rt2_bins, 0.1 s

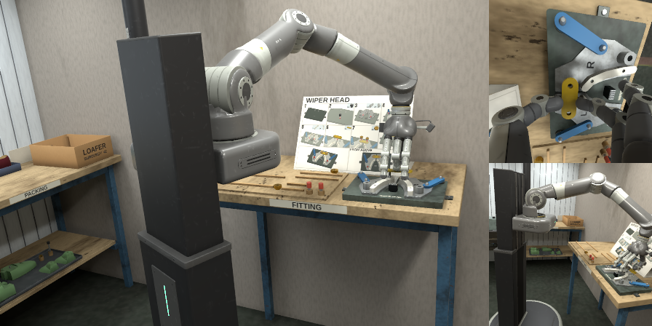R 674 -75 62, -16 -7 -98, -90 -40 17, 20, tips 0 -24 158, 30 94 176, 0 19 161, -30 95 176. Base. Camera -561 -864 523, 59 76 -27, 77 -63 -9

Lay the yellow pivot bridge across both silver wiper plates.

0 128 128 127 128 128 128 246 128 128 128 128 128 128 128 128 128 128 128 128 128 128 128
